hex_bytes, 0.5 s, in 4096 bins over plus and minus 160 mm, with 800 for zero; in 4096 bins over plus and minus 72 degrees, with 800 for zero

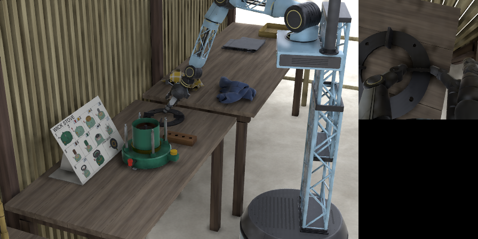R -74 1395 3063, -55 83 6, 17 4 98, 53, tips 0 -39 175, 30 113 167, 0 38 177, -30 113 167. Base. Camera 1420, 0 43 90, 100 0 0

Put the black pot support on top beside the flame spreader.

8B07CC6F3800800800BF680080080080079A83180080080080077484E800800800
